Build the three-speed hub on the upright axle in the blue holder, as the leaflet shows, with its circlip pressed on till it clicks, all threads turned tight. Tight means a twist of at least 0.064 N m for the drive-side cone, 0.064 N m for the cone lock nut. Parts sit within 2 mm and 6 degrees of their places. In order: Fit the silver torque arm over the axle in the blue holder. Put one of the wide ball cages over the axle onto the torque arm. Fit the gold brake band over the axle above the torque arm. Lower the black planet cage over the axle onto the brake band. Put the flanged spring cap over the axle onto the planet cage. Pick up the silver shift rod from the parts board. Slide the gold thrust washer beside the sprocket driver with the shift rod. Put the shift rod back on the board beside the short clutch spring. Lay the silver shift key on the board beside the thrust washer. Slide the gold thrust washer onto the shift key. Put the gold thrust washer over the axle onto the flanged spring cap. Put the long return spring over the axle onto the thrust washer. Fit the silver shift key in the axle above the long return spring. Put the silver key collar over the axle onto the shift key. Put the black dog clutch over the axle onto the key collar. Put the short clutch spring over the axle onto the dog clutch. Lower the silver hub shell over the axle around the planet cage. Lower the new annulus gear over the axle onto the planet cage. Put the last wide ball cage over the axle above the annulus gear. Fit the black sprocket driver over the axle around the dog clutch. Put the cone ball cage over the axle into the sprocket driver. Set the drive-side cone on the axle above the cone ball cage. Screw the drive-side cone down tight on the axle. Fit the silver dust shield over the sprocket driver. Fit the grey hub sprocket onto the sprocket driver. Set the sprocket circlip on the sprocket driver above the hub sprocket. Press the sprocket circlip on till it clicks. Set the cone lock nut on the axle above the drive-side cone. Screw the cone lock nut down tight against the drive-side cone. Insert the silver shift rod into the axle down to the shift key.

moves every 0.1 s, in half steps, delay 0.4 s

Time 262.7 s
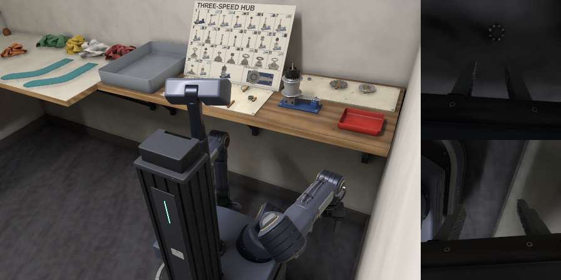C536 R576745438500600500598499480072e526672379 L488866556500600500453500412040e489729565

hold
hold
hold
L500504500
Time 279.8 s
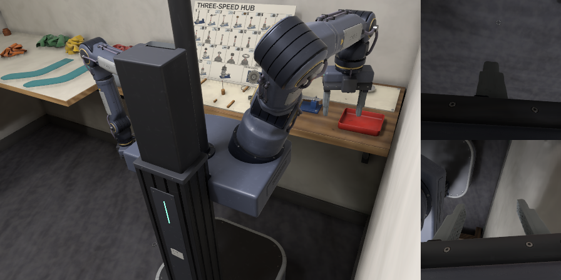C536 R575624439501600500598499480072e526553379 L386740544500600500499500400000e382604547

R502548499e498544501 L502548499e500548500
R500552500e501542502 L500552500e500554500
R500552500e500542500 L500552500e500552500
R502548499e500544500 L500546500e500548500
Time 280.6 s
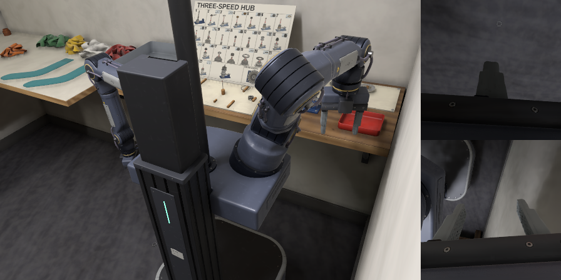C536 R575639439501600500598499480072e527567379 L386756544500600500498500400000e382619547

R502544499e500546500 L502542499e500544500
R502548499e500546500 L502546499e500548500
R502548499e500544500 L500546500e500546500
R500544500e500544500 L500544500e500546500
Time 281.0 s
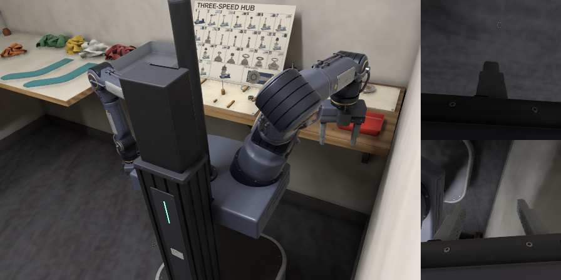C536 R575650439501600500598499480072e526579379 L386766544500600500499500400000e382631547

R500542500e499544498 L499542498e500542500
R502540499e499544498 L502540499e500540500
R502542499e500544500 L500540500e500542500
R502544499e500542500 L500542500e500542500
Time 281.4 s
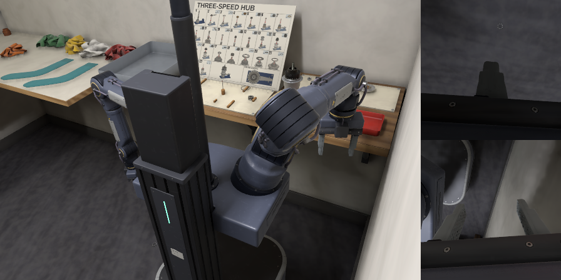C536 R575658439501600500598499480072e527586379 L386775544500600500499500400000e382638547

R500546500e500544500 L500544500e500546500
R500544500e500544500 L502542499e500544500
R500544500e500544500 L500542500e500542500
R502542499e498544501 L500542500e500542500
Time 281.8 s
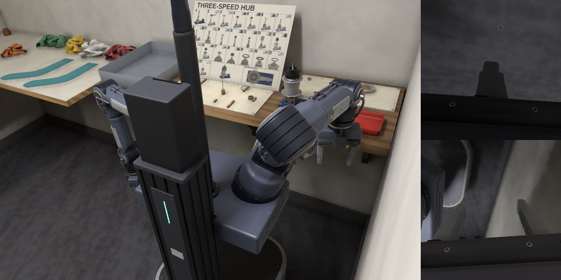C536 R576667439501600500598499480072e527595379 L386783544500600500499500400000e382647547

R502544499e500546500 L500544500e500544500
R502544499e500546500 L502544499e500544500
R500546500e500546500 L500544500e500546500
R500546500e499546498 L500544500e500544500
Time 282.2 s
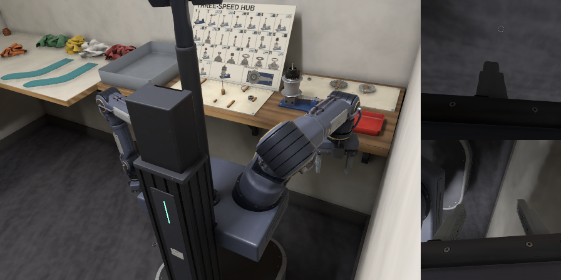C536 R575676439501600500598499480072e527604379 L386792544500600500499500400000e382656547

R502544499e499546498 L500542500e500544500
R502546499e500546500 L500544500e500546500
R502544499e500544500 L500544500e500544500
R500546500e500546500 L500544500e500546500
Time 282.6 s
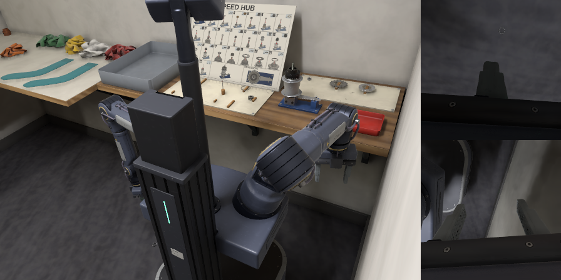C536 R575687439501600500598499480072e527615379 L386803544500600500499500400000e382667547

R500546500e500546500 L502544499e500546500
R500546500e499546498 L500544500e500546500
R502544499e500544500 L500544500e500546500
R502540499e499544498 L500540500e500542500
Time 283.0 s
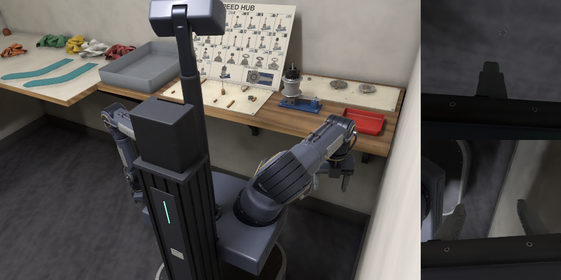C536 R576696439501600500598499480072e527625379 L386812544500600500499500400000e382676547

R502536499e497544499 L502534499e500536500
R500530500e497544499 L500528500e502528499
R500522500e499532498 L500520500
R502512499e499516498 L500512500
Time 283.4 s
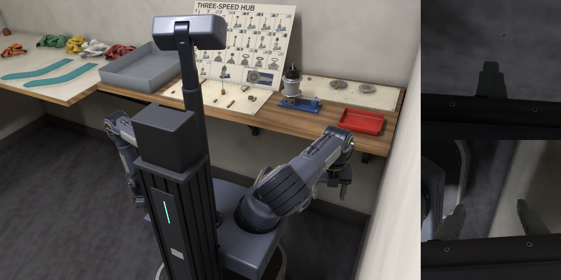C536 R576705439501600500598499480072e527634379 L386821544500600500498500400000e382686547

R502506499
hold
hold
hold
